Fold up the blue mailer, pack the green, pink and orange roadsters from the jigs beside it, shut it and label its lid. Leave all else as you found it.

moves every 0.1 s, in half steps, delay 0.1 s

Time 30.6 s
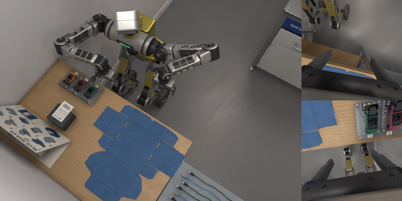C567 R430873442500600500413500549110e370834479 L514874427500600500587500451110e577826461

hold
R500496500 L500496500
R500482500e500482500 L500482500e500482500
R500466500e500466500 L500466500e500464500
R500454500e500454500 L500454500e500454500
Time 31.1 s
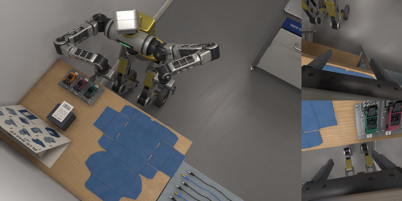C567 R430869442500600500413500549110e370830479 L514870427500600500587500451110e577822461

R500448500e502452500 L500446500e500454500
R500448500e502452500 L500448500e500454500
R500452500e502454500 L500454500e500454500
R500456500e500456500 L500458500e500456500
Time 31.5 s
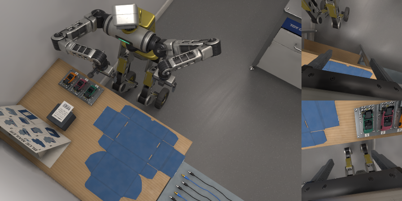C567 R430859442500600500413500549110e370822479 L514861427500600500587500451110e577815461

R500458500e500456500 L500458500e500458500
R500466500e498460500 L500464500e500460500
R500480500e498472498 L500478500e502470500
hold
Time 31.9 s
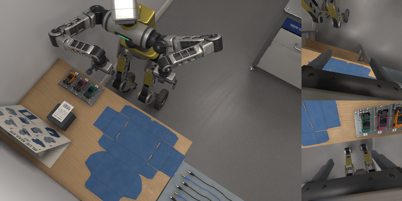C567 R430851442500600500413500549110e370812479 L514852427500600500587500451110e577804461

hold
L500500500
hold
hold
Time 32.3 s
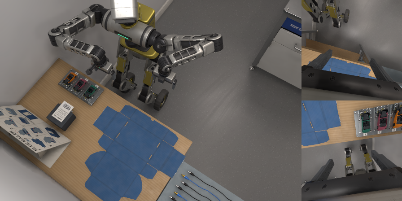C567 R430851442500600500413500549110e370812479 L514852427500600500587500451110e578804460

B500500502
B500500507
B500500514
B500500522
B500500530
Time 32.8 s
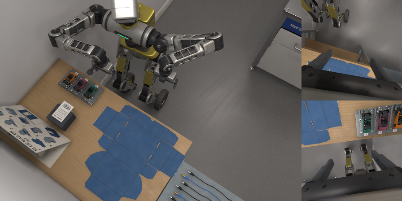C567 R432851441500600500412500547110e372812475 L516852429500600500589500454110e580804465

R502500500 B500500538
B500500545
L502500502 B500500551
B500500557
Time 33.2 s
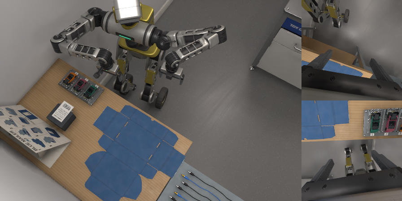C567 R440851438500600500407500538110e376812466 L525852434500600500593500463110e584804475

B500500563
B500500568
B500500573
B500500577
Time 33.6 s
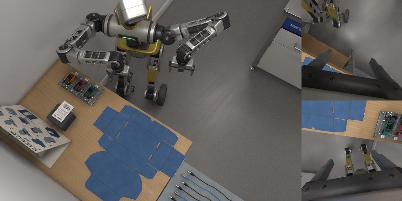C567 R456851434500600500402500520110e387812450 L540852446500600500598500480110e590804497

B500500580
B500500582
B500500583
B500500584
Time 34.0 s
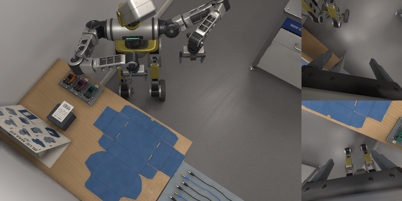C567 R479851433500600500400500493110e411812429 L556852467500600500600500507110e591804533

B500500585
B500500585
B500500583
B500500581
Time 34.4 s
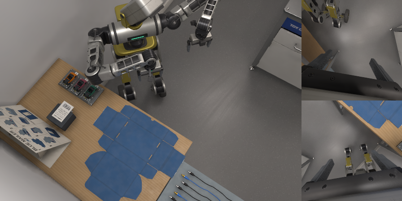C567 R497851437500600500404500472110e429812420 L565852487500600500596500529110e586804556

B500500579
B500500576
B500500571
B500500566
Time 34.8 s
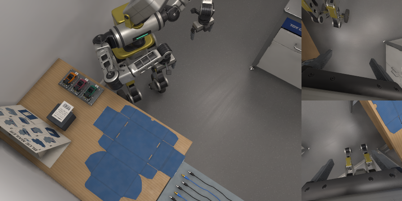C567 R515851446500600500413500450110e453812413 L570852510500600500586500550110e574804582

B500500562
B500500556
B500500550
B500500543
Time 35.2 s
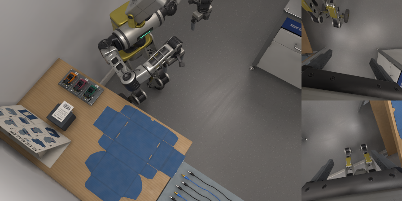C567 R529851457500600500425500433110e477812412 L570852531500600500574500567110e557804604

B500500536
B500500528
L500500498 B500500520
B500500513
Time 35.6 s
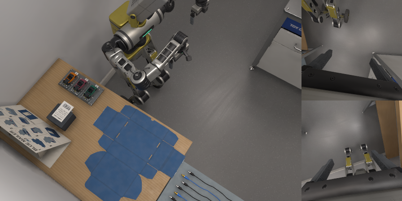C567 R535851463500600500433500426110e486812413 L568852541500600500567500574110e549804611

R500500498 L502500498
B505500501
B514500499
B525500500
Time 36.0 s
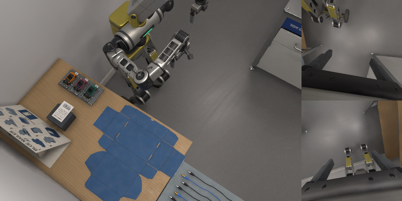C567 R536851464500600500434500425110e488812413 L568852542500600500566500575110e549804611

B536500500
B545500500
B552500500
B558500501
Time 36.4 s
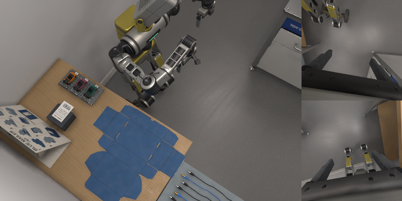C567 R548851453500600500434500425110e502812399 L581852531500600500566500575110e564804598

R500500500 B563500501
B567500500
B569500500
B569500500
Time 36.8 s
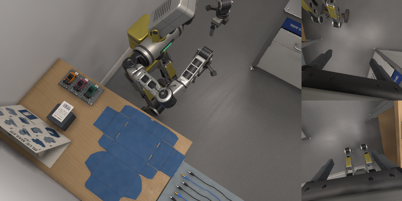C567 R569851434500600500434500425110e524812381 L601852513500600500566500575110e585804580

B567500500
B564500500
B560500500
B554500500
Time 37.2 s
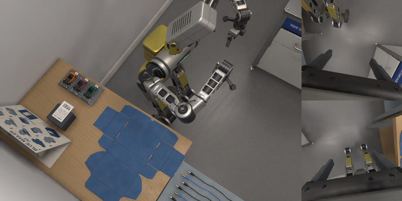C567 R588851418500600500434500425110e540812367 L620852496500600500566500575110e601804565

B546500500
B537500500
B528500500
B518500500
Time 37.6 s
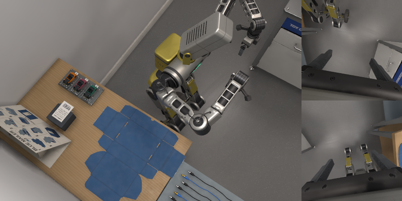C567 R605851403500600500434500425110e557812351 L637852481500600500566500575110e618804550

B508500500
B501500497
B499500491
B500500482
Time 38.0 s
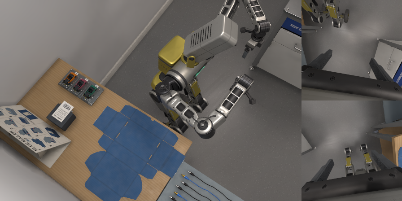C567 R606851401500600500433500425110e557812350 L639852479500600500567500575110e621804548

B501500474
B501500467
B500500460
L500500498 B500500453
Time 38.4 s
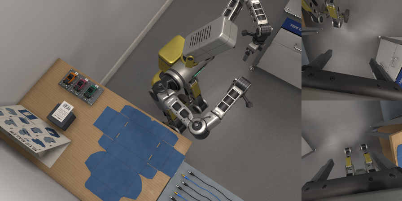C567 R603851396500600500428500430110e551812349 L640852472500600500571500570110e627804543

R498500498 L500500498 B500500446
B500500440
B500500435
B500500430
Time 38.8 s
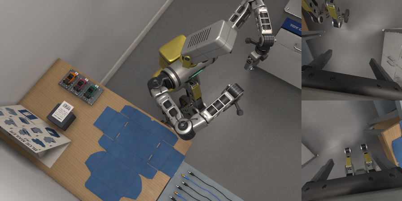C567 R591851386500600500417500444110e528812349 L642852454500600500583500556110e643804523

B500500426
L500500498 B500500422
B500500419
B500500417
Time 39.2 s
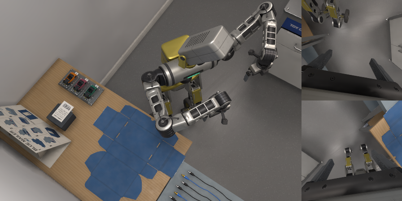C567 R577851378500600500408500461110e511812353 L640852434500600500592500539110e653804505

B500500416
B500500415
B500500415
B500500416
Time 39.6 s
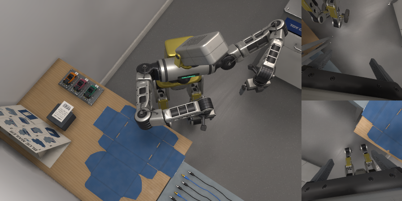C567 R556851371500600500401500485110e486812363 L631852410500600500599500515110e662804475

B500500417
B500500419
B500500422
B500500426
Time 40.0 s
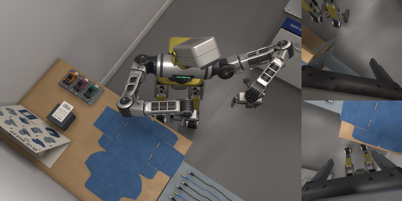C567 R533851370500600500401500513110e461812384 L615852387500600500599500487110e662804438

B500500430
B500500435
B500500440
B500500446
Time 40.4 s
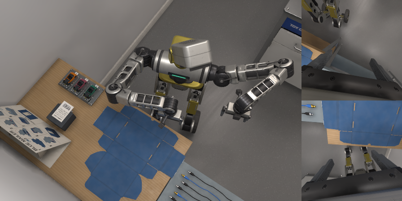C567 R515851374500600500406500533110e448812401 L600852373500600500595500467110e656804414

B500500452
L502500502 B500500459
B500500467
B500500474
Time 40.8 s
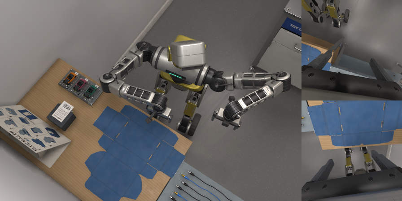C567 R505851378500600500411500545110e442812413 L588852366500600500589500455110e650804401

R502500500 B500500482
B500500489
R502500498
hold
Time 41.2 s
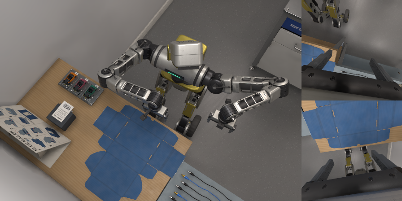C567 R501851380500600500413500550110e441812417 L584852364500600500587500450110e648804397

R500500500
hold
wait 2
L500500498
L497502494498502502500
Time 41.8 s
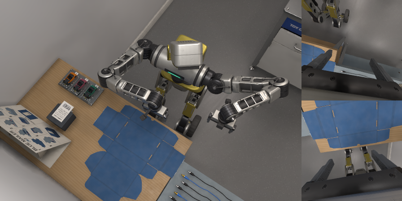C567 R501851380500600500413500550110e441812417 L584852364500600500587500451110e648804397

L493506487495504505500
L490508478491506508500
L484510468488508510500
L480514461484512513500
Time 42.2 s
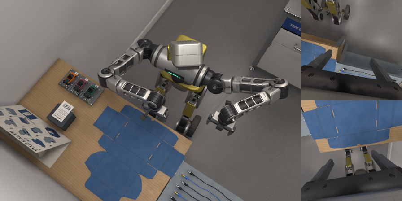C567 R501851380500600500413500550110e441812417 L583854361496600495585501448110e649806396

L475514454480516514500
L470514449477518517500
L465512442473520517500
L460510436467524518500
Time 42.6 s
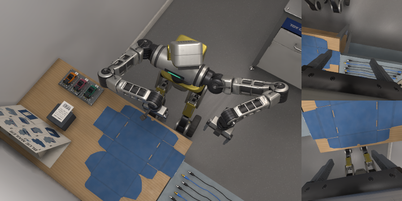C567 R501851380500600500413500550110e441812417 L576857349482596480577501436110e650812392

L453506432463528519500e503536481
L444502431459532518500e501544473
L437498433454538517500e499544472
L427492438450542517500e493540471
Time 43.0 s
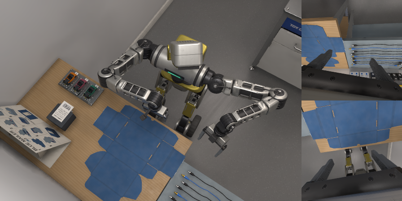C567 R501851380500600500413500550110e441812417 L566858336465586462563492423110e650818389

L418484444444544517500e490542467
L410476456440548515500e487542464
L401470472435552512500
L392464490429556511500
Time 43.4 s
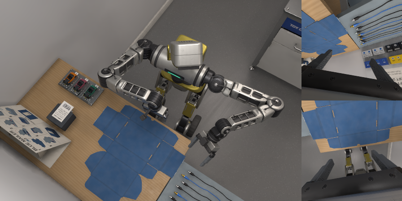C567 R501851380500600500413500550110e441812417 L549854325441562448537463415110e648828381

L388458509423560510500
Re502500500 L389446527414562510500e470528459
L401432537402562508500e470516461
L420410539383560506500e476506470
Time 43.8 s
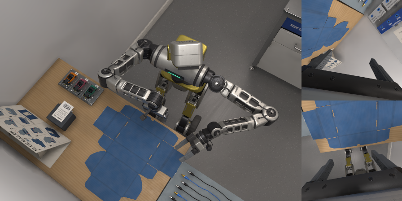C567 R501851380500600500413500550110e441812417 L523842328413522456505415448110e641836370

L451406532374550503500e486498480
L480408524370538502500
L498416523368530502500
Re500500500 L509432527370526500500e500486500
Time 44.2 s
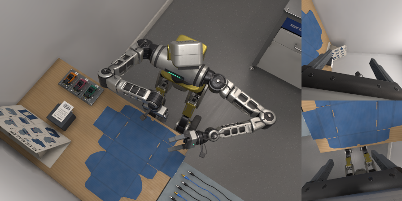C567 R501851380500600500413500550110e441812417 L517825334403492478501404528110e639835368

L516450532372524500500e500486500
L521466537372524500500e500486502
Re498496502 L524492540374524499500e500486500
L525514544373530497500e495486497
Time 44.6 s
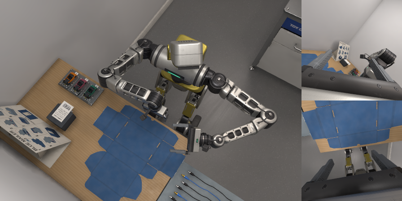C567 R501851380500600500413500550110e441811417 L520816341401486508512467594110e639832368

L519542556375540493500e488486490
L507572568385550483500e478484478
L497592572400554476500e468480469
L494602566415556471500e458478463
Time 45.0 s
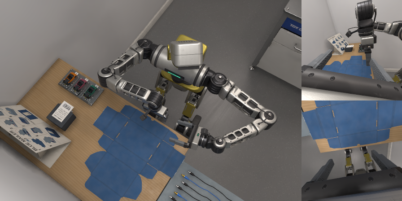C567 R501851380500600500413500550110e441811417 L523827353410516540543546578110e637829366

L498602557427554469500e452474462
L504598544435552469500e453478464
L509590529440548471500
L515580514444546472500
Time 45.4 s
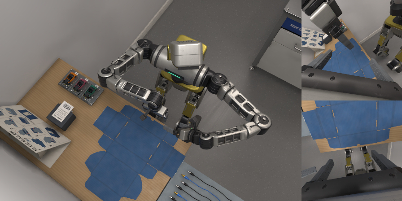C567 R501851380500600500413500550110e441811417 L523848364437558551576561523110e628825358

L516570501446542473500
L517558491450538475500
L516548487455534476500
L513538483459530477500
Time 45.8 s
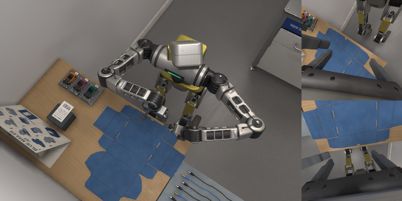C567 R501851380500600500413500550110e441811417 L527864364468588536586543473110e616820352

L509530484464526480500e463490485
L506522487468520484500e467492488
L504516489473516485500e470494489
L502510489475512486500e472492491
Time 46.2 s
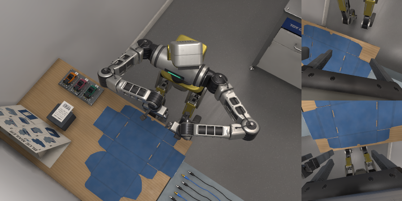C567 R501851380500600500413500550110e441811417 L529869361485597517584522451110e609817349

L500506492482508489500e480492493
L499504494487506494500e485492497
L499504496491504496500
hold
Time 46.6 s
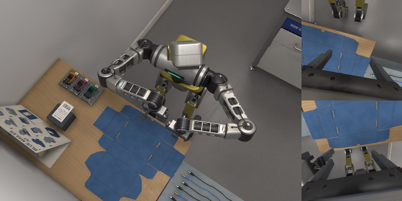C567 R501851380500600500413500550110e441811417 L529870359491599507583512445110e606816348

L500500500498500500500
hold
L500500500500500500500
hold
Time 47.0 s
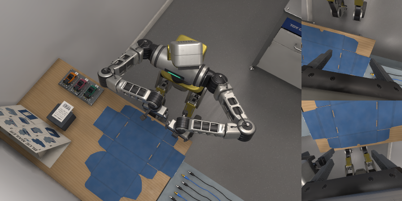C567 R501851380500600500413500550110e441811417 L529870359491599506583511445110e605816348

R483512509500500500460 L500506500500500500460
R445538533497502496460 L500518498500500500460
R410562551497504494460 L498528498500500500460
R397572560497504494475 L496530499500500500468
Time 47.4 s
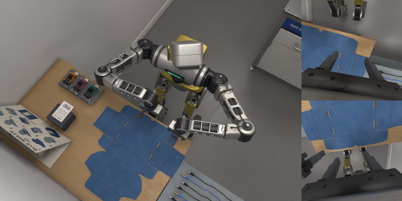C567 R494856384502600499414502550070e436814421 L529873359491599506583511445070e605817348

R397574560497504494500 L500532498
R399572560497504494500 L499532496
R398572562497506494500 L499532496
R398572562499506496500 L497532496
